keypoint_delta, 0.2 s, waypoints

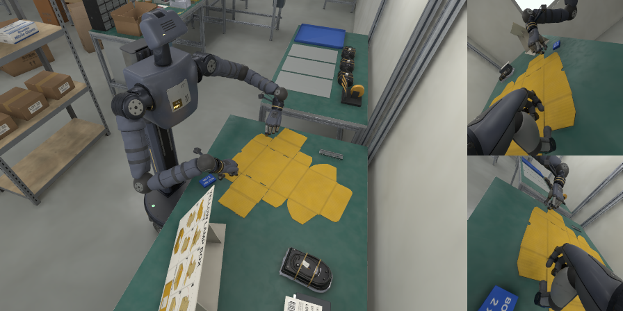R -5 964 791, 8 99 7, 78 -11 62, 16, tips 17 25 106, 17 68 107, 6 43 73, -10 40 65, -21 39 59. L 210 964 1086, -4 99 -12, 34 13 93, 19, tips 17 -23 106, 17 -69 107, 6 -44 74, -10 -40 66, -21 -39 60. Base. Camera 1797, 2 72 69, 100 -2 0

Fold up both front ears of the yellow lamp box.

R501506501498501498505500504t500499501i499502501m500500501r500500501l500500501 L500506500498499501500502509t500499500i500502500m501500500r500500500l501500500
